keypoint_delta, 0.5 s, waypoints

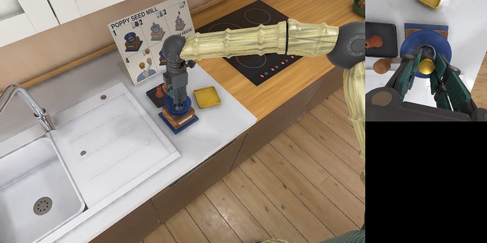R -17 747 610, 1 100 -1, 41 -1 -91, 27. Camera 908, 0 84 54, 100 0 0

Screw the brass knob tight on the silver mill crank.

R500501501465501489535501515
